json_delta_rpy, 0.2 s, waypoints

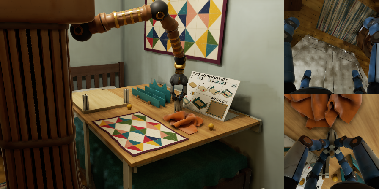R 182 -886 123, 0 0 -100, 90 44 0, 24, tips 0 -21 177, 22 1 178, 0 22 178, -22 0 178. L 664 327 40, 0 0 -100, 0 -100 0, 195, tips 0 110 179, 110 0 179, 0 -110 179, -110 0 179. Base. Camera -1393 -290 645, 94 -20 -29, -20 -98 2

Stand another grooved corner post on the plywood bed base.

{"right": {"position": {"x": 0.0, "y": 0.8, "z": 22.1}, "rotation": {"roll": 0.0, "pitch": 0.4, "yaw": -0.5}, "grip": 0.05, "thumb": {"thumb_x": 0.0, "thumb_y": 21.9, "thumb_z": -13.7}, "index": {"index_x": -33.4, "index_y": -0.4, "index_z": -22.6}, "middle": {"middle_x": 0.0, "middle_y": -32.5, "middle_z": -21.6}, "ring": {"ring_x": 32.4, "ring_y": -0.4, "ring_z": -22.4}}, "left": {"rotation": {"roll": -0.1, "pitch": -0.1, "yaw": 0.0}}, "base": {"forward": 0.4, "left": 0.1, "turn_left": 0.0}}
